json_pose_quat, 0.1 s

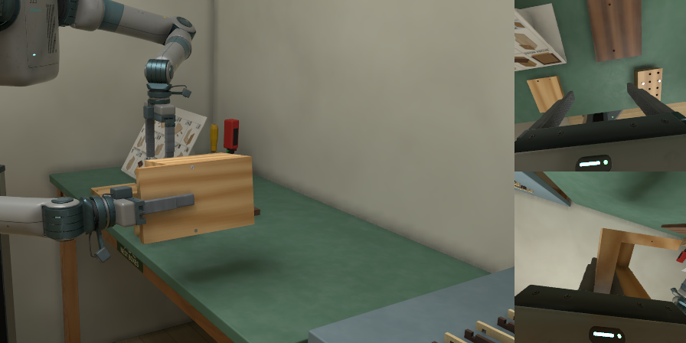R 563 -322 216, 79 62 1, -61 78 -13, 18. L 375 223 175, 0 0 -100, 61 -79 0, 128. Base. Camera 812 -1563 599, -8 97 -25, 100 9 3
{"right": {"position": [0.563, -0.322, 0.216], "rotation": [0.687, -0.274, 0.647, 0.188], "gripper": 0.018}, "left": {"position": [0.375, 0.223, 0.175], "rotation": [0.000, 0.947, 0.321, -0.002], "gripper": 0.128}, "base": [0.000, 0.000, 0.000]}

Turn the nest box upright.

{"right": {"position": [0.577, -0.333, 0.259], "rotation": [0.719, -0.387, 0.575, 0.059], "gripper": 0.000}, "left": {"position": [0.347, 0.290, 0.135], "rotation": [-0.002, 0.947, 0.322, 0.000]}}
